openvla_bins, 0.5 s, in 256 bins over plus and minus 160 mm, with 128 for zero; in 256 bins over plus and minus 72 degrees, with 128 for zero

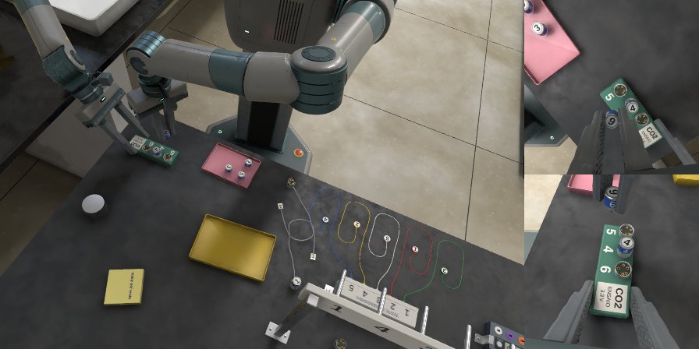R -349 -91 1013, 46 64 61, -38 77 -52, 49. L -252 -109 943, -10 51 86, -77 50 -39, 18. Base. Camera 874, 12 -52 -85

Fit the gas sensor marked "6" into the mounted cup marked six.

128 128 128 128 128 128 78 96 130 129 127 129 131 1 128 128 128
